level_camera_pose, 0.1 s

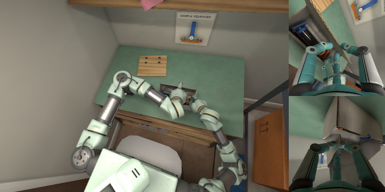R 186 900 375, -15 69 71, -93 -33 13, 0, tips 0 -9 145, 5 5 146, -6 5 146. L 94 771 395, 22 62 75, 18 -79 59, 26, tips 0 20 147, 19 -10 147, -18 -10 147. Base. Camera 1040, -14 89 43, 99 15 0
R546725344485569571407467513000t500500500i500500500m500500500 L523693349522562575518421559026t500500500i500500500m500500500 B500500500

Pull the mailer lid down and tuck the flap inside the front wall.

Rt500509496i488491491m512491492 L524696351522562575518421559016t500495500i495503500m505503500
